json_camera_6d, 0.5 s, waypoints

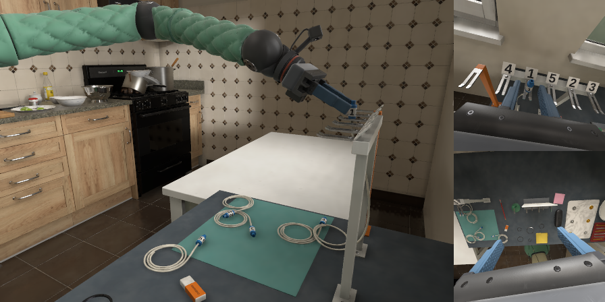R -27 -166 148, 1 96 28, -34 27 -90, 110. L 232 -90 589, 75 60 -28, -51 25 -83, 37. Camera 407, -1 -96 -28
{"right": {"position": [-0.027, -0.166, 0.148], "rotation": [0.940, 0.090, -0.329, -0.341, 0.265, -0.902], "gripper": 0.110}, "left": {"position": [0.232, -0.090, 0.589], "rotation": [0.425, -0.763, -0.487, -0.507, 0.245, -0.827], "gripper": 0.037}}

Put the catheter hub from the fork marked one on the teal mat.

{"right": {"position": [-0.028, -0.167, 0.148], "rotation": [0.940, 0.089, -0.329, -0.341, 0.267, -0.901], "gripper": 0.110}, "left": {"position": [0.240, -0.083, 0.585], "rotation": [0.424, -0.764, -0.487, -0.505, 0.246, -0.827], "gripper": 0.037}}
